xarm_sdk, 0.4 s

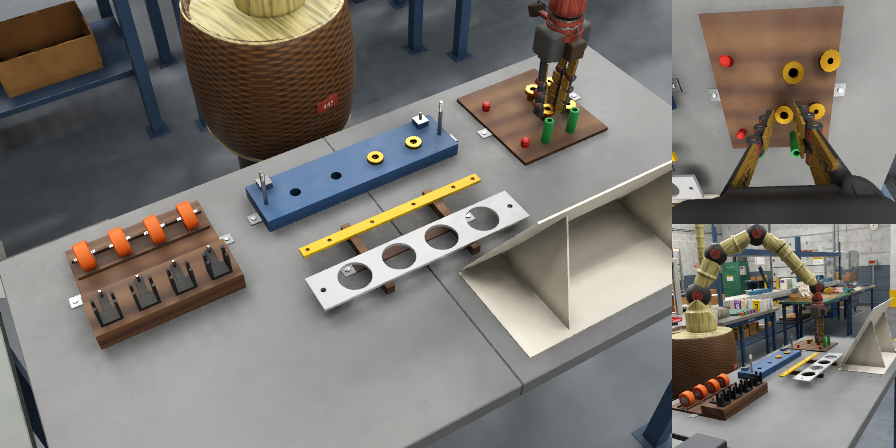R 612 226 48, 0 0 -100, 24 97 0, 31. Camera 1237 -832 992, -53 43 -73, 67 74 -5
arm.set_servo_cartesian([612.2, 226.1, 47.5, -179.8, -0.2, 165.8])
arm.set_gripper_position(197)

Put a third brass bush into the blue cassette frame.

arm.set_servo_cartesian([612.4, 225.1, 54.5, -179.8, -0.1, 165.8])
arm.set_gripper_position(132)
